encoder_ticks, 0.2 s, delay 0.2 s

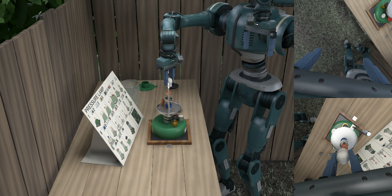R joints 96 5 -92 59 -84 92 -47, 551 -8 276, -1 0 -100, 98 19 -1, 29. L joints -8 126 37 119 -46 92 -135, 314 274 448, 0 0 -100, 0 -100 0, 110. Torso joints 467. Base. Camera 1360 1083 881, -48 -76 -45, -83 55 -4
3140,2109,999,2721,1094,3094,1512,29,1961,3481,2467,3405,1521,3100,508,110,467,0,0,2048

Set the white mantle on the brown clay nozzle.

3131,2106,994,2715,1084,3080,1509,26,1961,3481,2467,3404,1521,3100,508,110,467,0,0,2048
